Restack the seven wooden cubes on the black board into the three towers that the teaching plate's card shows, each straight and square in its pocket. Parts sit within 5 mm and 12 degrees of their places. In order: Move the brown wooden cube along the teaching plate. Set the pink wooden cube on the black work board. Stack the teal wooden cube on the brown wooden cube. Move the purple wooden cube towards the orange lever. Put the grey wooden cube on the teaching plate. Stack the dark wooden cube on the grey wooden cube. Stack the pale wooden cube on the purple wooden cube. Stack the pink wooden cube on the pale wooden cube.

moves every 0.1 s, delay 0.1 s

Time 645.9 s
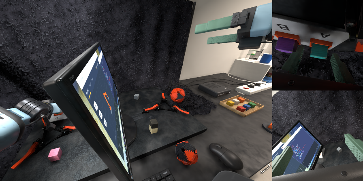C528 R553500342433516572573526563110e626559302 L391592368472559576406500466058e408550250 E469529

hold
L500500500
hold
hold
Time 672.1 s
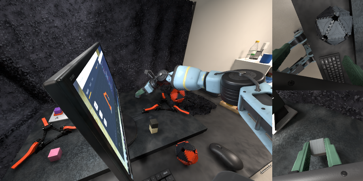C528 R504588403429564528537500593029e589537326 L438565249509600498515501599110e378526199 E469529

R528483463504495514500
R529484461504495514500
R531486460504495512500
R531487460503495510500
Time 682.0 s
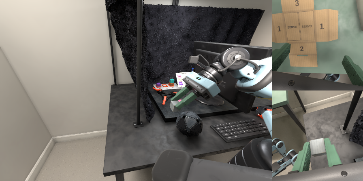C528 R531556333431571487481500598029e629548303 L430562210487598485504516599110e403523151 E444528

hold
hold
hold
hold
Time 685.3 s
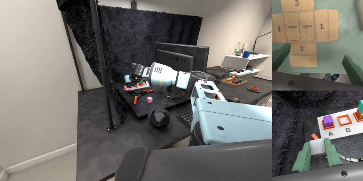C527 R488578437468563571591500541029e572547359 L436562195490598482482516597110e423523131 E431527

R517504551496499498500
R517507546497499499500
R516510541498499499500
R513514532499499499500
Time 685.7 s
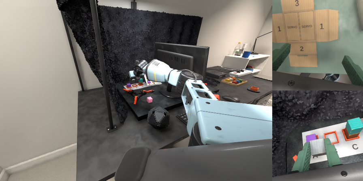C527 R495580459469568567591500541029e561547363 L436562195490598482482516597110e423523131 E431527

R509519521499499499500e479502504
R505514511e487499503
hold
hold
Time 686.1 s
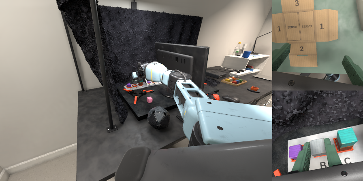C527 R499587469469569565590500543029e552548365 L436562195490598482482516597110e423523131 E431527

R500500500
hold
hold
R498503501
R497507503
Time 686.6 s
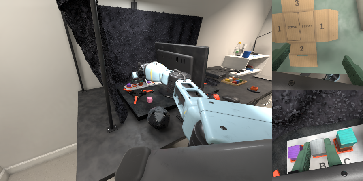C527 R499587469469569565590500543029e551548365 L436562195490598482482516597110e423523131 E431527

R497509503
R498508502
R499505501
hold
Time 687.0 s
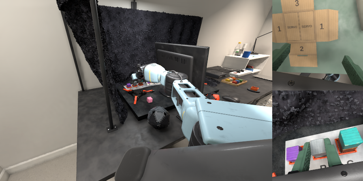C527 R497590470469569565590500543029e548549365 L436562195490598482482516597110e423523131 E431527

hold
R500502500
R501504500
R501505500
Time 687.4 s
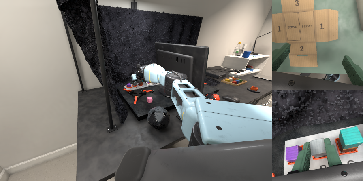C527 R497591470469569565590500543029e548549365 L436562195490598482482516597110e423523131 E431527

R500505500
R500505500
R500505500
hold
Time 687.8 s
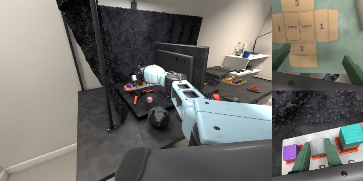C527 R498593470469569565590500543029e548550365 L436562195490598482482516597110e423523131 E431527

hold
R500501500500500500523
hold
hold
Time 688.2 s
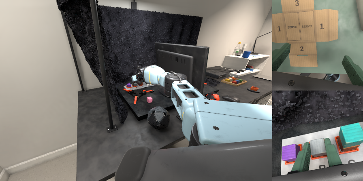C527 R498594470469569565590500543037e548550365 L436562195490598482482516597110e423523131 E431527

hold
hold
hold
R500492498
R500485494
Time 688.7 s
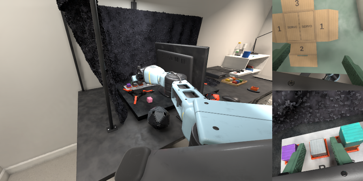C527 R498594470469569565590500543052e548550365 L436562195490598482482516597110e423523131 E431527

R498483485501501501500
R494484475503503501506
R490488465504504501500
R488492459504504502500
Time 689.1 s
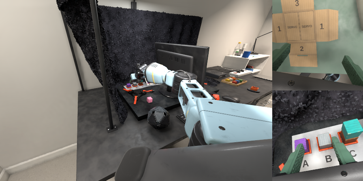C527 R496586462471567568592500540058e557548364 L436562195490598482482516597110e423523131 E431527

R488493454505504503500
R488491451506504503500
R490487450507504503500
R493484450507503502500e519502493
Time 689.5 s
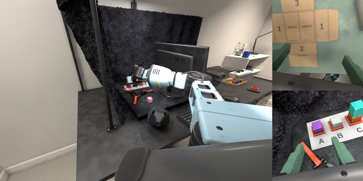C527 R491582441473559576594500534058e571547360 L436562195490598482482516597110e423523131 E431527

R498479452508502502500e520504491
R504474455508500503500e522503490
R510468460508498503500e526502486
R515463465508497503500
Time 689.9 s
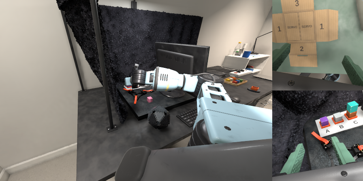C527 R491571420471548583595500533058e580548356 L436562195490598482482516597110e423523131 E431527

R520460471508495503500
R524457477508494503500
R528457482507494503500e532507474
R529457485507493503500e528509473
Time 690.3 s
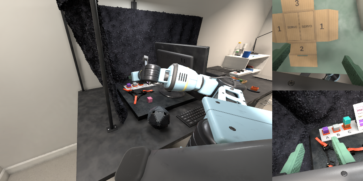C527 R501553408463535586592500539058e593549347 L436562195490598482482516597110e423523131 E431527

R530457488506493502500
R532457491505494502500
R533458493504495503500
R534458495504495502500e514505480
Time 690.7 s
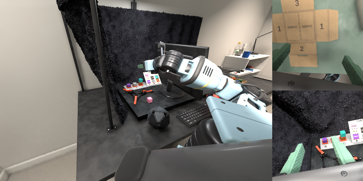C527 R515534403454527585588500548058e605552335 L435562195490598482482516597110e423523131 E431527

R536459497503496501500e508509487
R537460500502497501500e505506491
R538463502500498501500e505499493
R539464504499499500500e503492496
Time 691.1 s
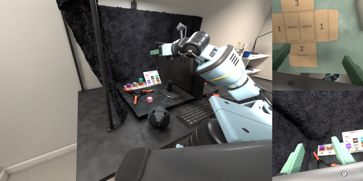C527 R531516402449523583585500553058e610554328 L436562195490598482482516597110e423523131 E431527

R542466507498501499500e501487499
R543469509497503498500e500485501
R545472512495505497500e498480504
R547477515493506496500
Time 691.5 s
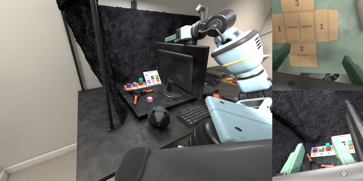C527 R550502405451527583586500551058e611549327 L436562195490598482482516597110e423523131 E431527

R549485518491508495500
R550491521490510495500
R550501523489511495500
R549512524489510495500
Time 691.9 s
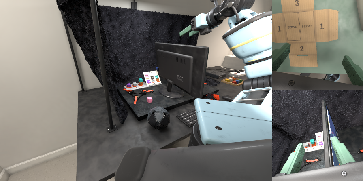C527 R571496413463542583591501540058e610538328 L436562195490598482482516597110e423523131 E431527

R546522524491509496500
R542531524492508497500
R536538522493507497500e499509504
R531542520495505498500
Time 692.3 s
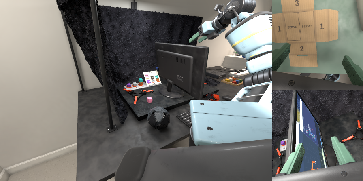C527 R590507424475556579596501529058e609533328 L435562195490598482482516597110e423523131 E431527

R527545518496503499500
R525547517497501499500
R522548516498500499500
R520548515
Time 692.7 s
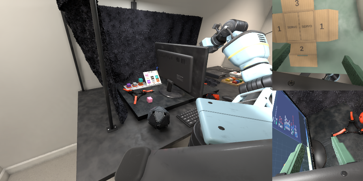C527 R602527432479560577596500526058e609540329 L436562195490598482482516597110e423523131 E431527

R518549514499500499500
R518550513
R516550513500499500500
R515550512500498500500
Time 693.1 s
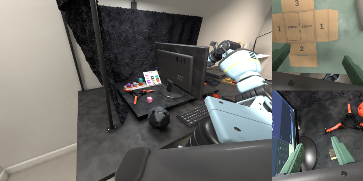C527 R610549438479561576596500527058e610550329 L436562195490598482482516597110e423523131 E431527

R514548511500498500500
R512546511501498500500e492522507
R509540509
R507532506500499500500
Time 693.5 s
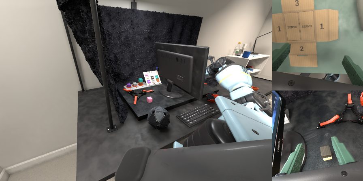C527 R615570443476560576595500530058e608559331 L436562195490598482482516597110e423523131 E431527

R505518503500499500500
hold
hold
hold
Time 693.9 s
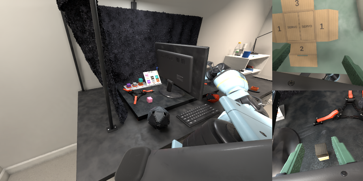C527 R617577444475560576595500531058e606562332 L436562195490598482482516597110e423523131 E431527

R500500500
R500503501
R499510502
R499517504
R500520504
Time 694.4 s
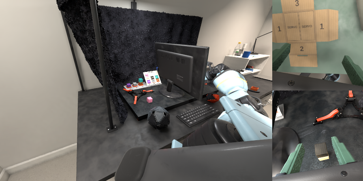C527 R617578445475560576595500531058e606563332 L436562195490598482482516597110e423523131 E431527

R499520504
R499518504
R499514503
R499510502
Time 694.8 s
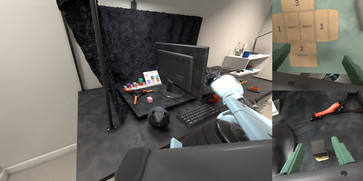C527 R616587447475560576595500531058e604566334 L436562195490598482482516597110e423523131 E431527

R500506501e501498500
hold
hold
hold
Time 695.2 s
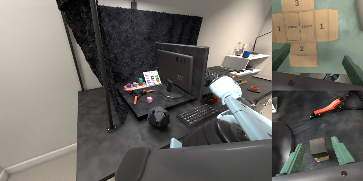C527 R616590447475560576595500531058e604566334 L436562195490598482482516597110e423523131 E431527

R500501500500500500464
hold
hold
hold
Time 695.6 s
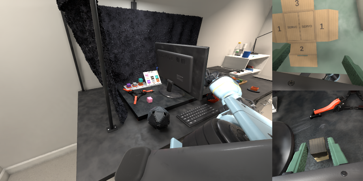C527 R616590447475560576595500531035e604566334 L436562195490598482482516597110e423523131 E431527

hold
hold
R500500500500500500492
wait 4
R500492499
R499484498
R496476496
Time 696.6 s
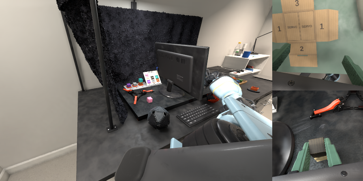C527 R616589447475560576595500531029e604566333 L436562195490598482482516597110e423523131 E431527

R494469493
R492462489501500501500
R490456487
R488452486501500500500e510486489
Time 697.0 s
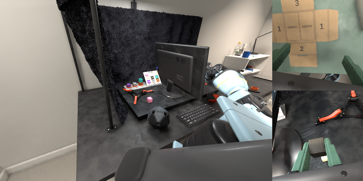C527 R614576444475560576595500531029e608561330 L436562195490598482482516597110e423523131 E431527

R487451485501501500500e508485492
R487452485501501501500
R486452485502500501500
R485451484
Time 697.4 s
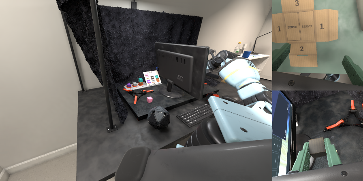C527 R609554437476559577596500529029e612553325 L436562195490598482482516597110e423523131 E431527

R485451484501500500500e502480497
R484453484501501500500
R483454484502501501500
R482453483
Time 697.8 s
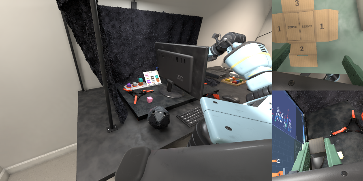C527 R602532430476557579596500529029e614544323 L436562195490598482482516597110e423523131 E431527

R480454482501500501500
R477456482502500501500e498479499
R476458481e497480499
R472461480502500500500
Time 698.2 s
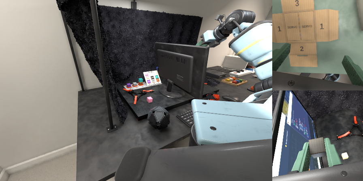C527 R593512422476555580596500528029e613534321 L436562195490598482482516597110e423523131 E431527

R468465479
R462473478502499501500e495492506
R457483478e495500509
R455497481502499501500e498502504
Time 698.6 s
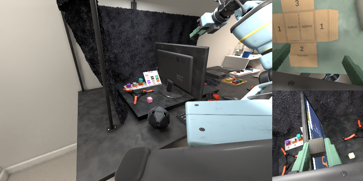C527 R579497413476553581596500528029e611527322 L436562195490598482482516597110e423523131 E431527

R453509482502498500500e500504501
R454518484e500506503
R455525488501498501500
R457530491
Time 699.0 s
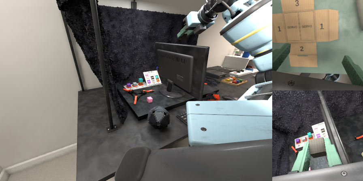C527 R559499404475551583595499530029e611528323 L436562195490598482482516597110e423523131 E431527

R459532492
R460534494500499500500
R461535496501499500500
R461536498
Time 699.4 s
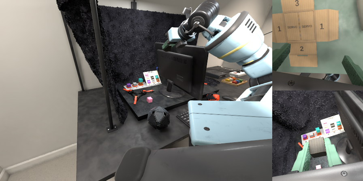C527 R540514401473549583595500531029e610531325 L436562195490598482482516597110e423523131 E431527

R461536500
R461536502
R461535503
R461534506
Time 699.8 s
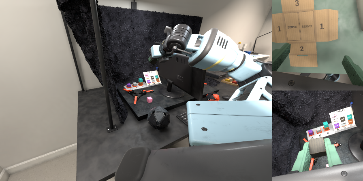C527 R523529401473549583595500531029e606531332 L436562195490598482482516597110e423523131 E431527

R461533509500501500500
R460532513
R461530517499502500500
R463529522
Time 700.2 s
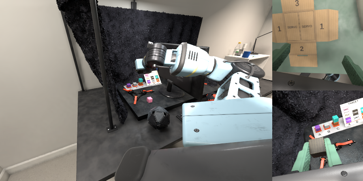C527 R505544405474549583595500530029e594532344 L436562195490598482482516597110e423523131 E431527

R465529526499501500500
R470527532499501500500
R476526537498500499500
R485525542498499499500
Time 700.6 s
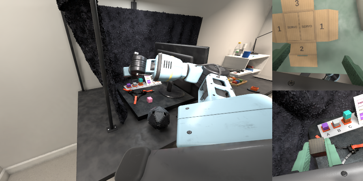C527 R490557416476551583596500528029e578538356 L436562195490598482482516597110e423523131 E431527

R494523545498498499500
R503521547498496499500
R509520547497495499500
R515519547497495500500
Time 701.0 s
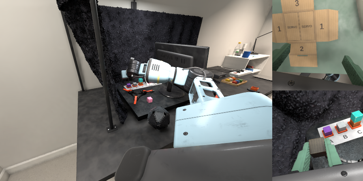C527 R486568436474555580595499531029e570543360 L436562195490598482482516597110e423523131 E431527

R518518546498495500500
R520516544498495499500
R520514540498495499500
R518512532499496500500
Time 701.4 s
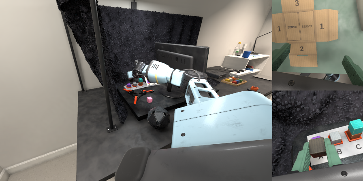C527 R492577456469559575592500538029e565546362 L436562195490598482482516597110e423523131 E431527

R515509524500497500500
R509504513500498500500
R504500504
R501498501
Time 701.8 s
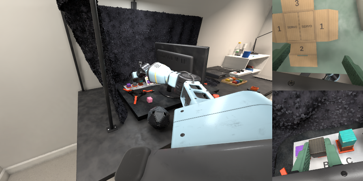C527 R498582466466560572590500543029e561549363 L436562195490598482482516597110e423523131 E431527

hold
hold
R500501504
R499502509
